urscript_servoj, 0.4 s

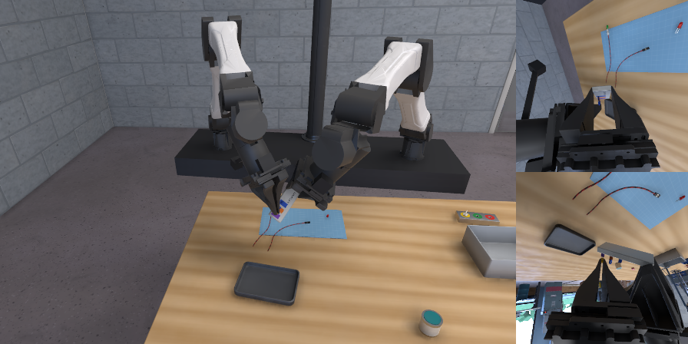R joints 22 27 89 32 71 -6, 478 -74 116, 34 48 -81, -60 77 21, 3. L joints 29 45 60 59 56 32, 421 -35 134, -8 -60 -80, 1 80 -60, 31. Camera 1057 -3 535, -86 -16 -49, -17 99 -2
servoj([0.3913, 0.4708, 1.5591, 0.5622, 1.2462, -0.1071]) # right
rq_move(243) # right
servoj([0.5116, 0.7935, 1.0446, 1.0318, 0.9715, 0.5562]) # left
rq_move(150) # left

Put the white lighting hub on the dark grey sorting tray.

servoj([0.3913, 0.4707, 1.5591, 0.5601, 1.2331, -0.1259]) # right
rq_move(255) # right
servoj([0.4970, 0.7934, 1.0446, 1.0323, 0.9483, 0.5754]) # left
rq_move(184) # left
